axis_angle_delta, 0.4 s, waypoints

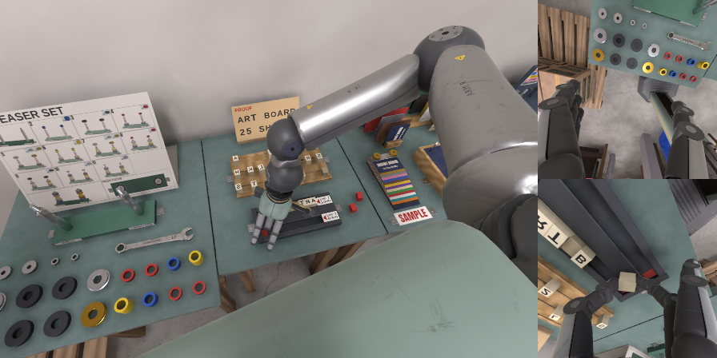R 391 -153 869, 9 7 -99, -74 67 -2, 20, tips 0 -20 144, 23 85 143, 0 18 146, -23 84 143. L 347 444 1177, 0 0 -100, 0 -100 0, 126, tips 0 76 145, 23 -74 147, 0 -74 147, -23 -74 147. Base. Head -23 56. Camera 119 -27 1509, 51 -22 -83, -39 -92 0

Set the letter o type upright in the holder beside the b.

right position: 0.0 -0.1 -0.8; rotation: -0.15 -0.99 0.05 0.8; gripper: 0.4; thumb: 0.0 1.0 -0.3; index: 0.0 0.5 -0.3; middle: 0.0 -1.6 -0.6; ring: 0.0 0.5 -0.4
left position: 0.0 0.0 0.0; rotation: 0.35 -0.81 -0.47 0.1
base: 0.0 0.0 0.0
head: 0.2 0.0
